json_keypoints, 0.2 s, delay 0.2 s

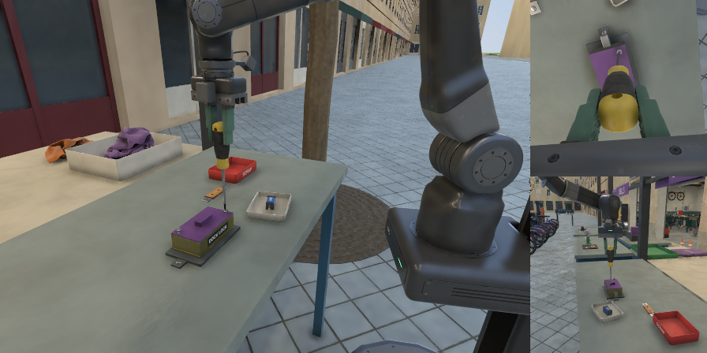R 565 35 233, 0 0 -100, -90 44 0, 31. Base. Camera 364 643 404, 16 -91 -38, -99 -17 0
{"arm": {"points": [564.4, 34.8, 353.4, 587.9, 23.4, 233.5, 542.0, 46.0, 233.2]}, "base": [0.0, 0.0, 0.000]}

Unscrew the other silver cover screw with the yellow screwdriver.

{"arm": {"points": [565.8, 33.7, 353.5, 568.3, 23.5, 233.5, 563.0, 42.8, 233.4]}, "base": [0.0, -0.1, 0.000]}
